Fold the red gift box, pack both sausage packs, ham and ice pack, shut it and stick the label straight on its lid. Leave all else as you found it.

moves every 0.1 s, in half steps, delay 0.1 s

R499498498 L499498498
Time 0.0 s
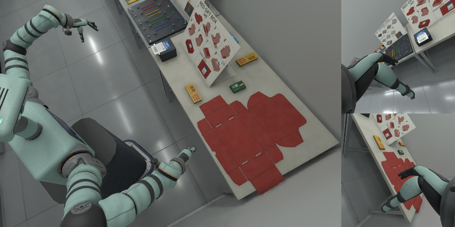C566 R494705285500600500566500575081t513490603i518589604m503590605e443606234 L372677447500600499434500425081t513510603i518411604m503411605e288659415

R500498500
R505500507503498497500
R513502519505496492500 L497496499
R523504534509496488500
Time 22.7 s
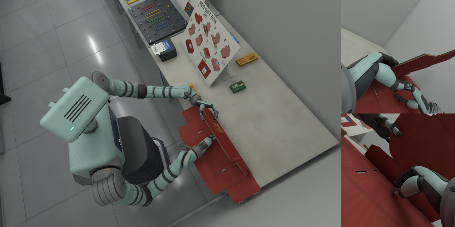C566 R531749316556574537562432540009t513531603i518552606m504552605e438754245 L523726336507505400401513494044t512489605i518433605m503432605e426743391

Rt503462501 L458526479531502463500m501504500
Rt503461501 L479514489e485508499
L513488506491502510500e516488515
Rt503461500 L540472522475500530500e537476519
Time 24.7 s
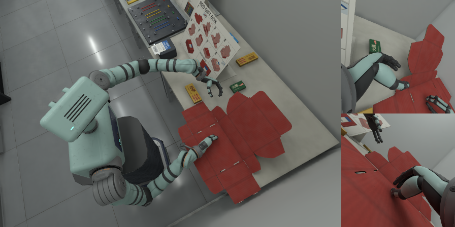C566 R531749316556574537562432540010t514530603i518552606m504552605e438754245 L537726371518527405411463473044t512489605i517433605m503432606e436716419

Rt503463501
hold
L499498496
Rt503463501
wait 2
R499490498t503462501 L486496473517506489500t500495500i500505500m501506500
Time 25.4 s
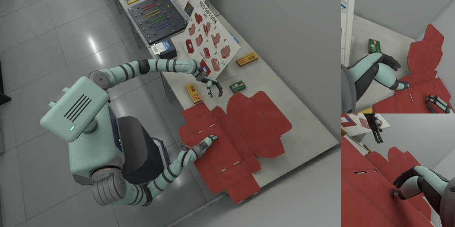C566 R531748316556574537562432540010t513529603i518552606m504552605e438754245 L537726371518527405411463473044t512489605i517433605m503432606e436716419

R499468498497498503500 L471492449534514477500
R506474493495488515500 L464490441539518473500t500495499i500505500m500506499
R512490491493476528500t501480498 L461490440542518474500t500495499i500505500m500506499
R515500488493472534500t499491499 L461490440542518474500t500496500i500504500m500505500
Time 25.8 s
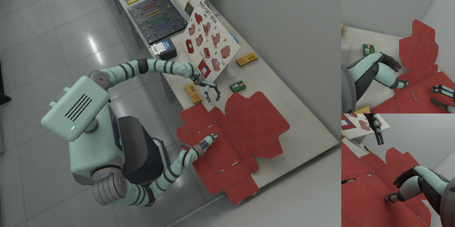C566 R532744316548579539564438546036t517504606i518552606m504552605e449750240 L531725361515546413404484475033t512484604i517438605m503439605e435715421

R517500488492470537500t499499500 L462490437540520475500t500497500i500504500m500504500
R517500488492470537500t498506500 L460492438540520475500t500497500i500504500m500504500
R516498490493470534500t496518500 L461492440540518475500t500496500i500504500m500505500
R514496493493470534500t496523499e569440485 L459492440540518475500t500496500i500504500
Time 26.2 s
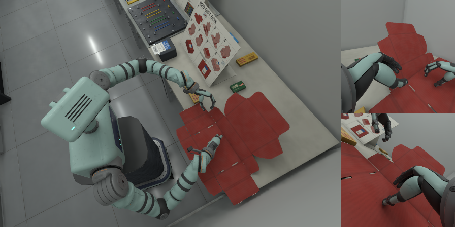C566 R535745314516590541566459563036t516503606i518552606m504552605e467737230 L523725348515569429401509488023t513480604i517443605m504445605e436715420

R514496493492472535500t497519499e565444502 L459492440540518475500t500496500i500504500m500505500
R514498493492472535500e560448512 L458492439540518475500t500496500i500505500m500505500
R512500493493474534500t500505499 L458494439540518475500t500496500i500505500m500505500
R509504495497478527500 L458500439538518476500t500496500i500505500m500505500
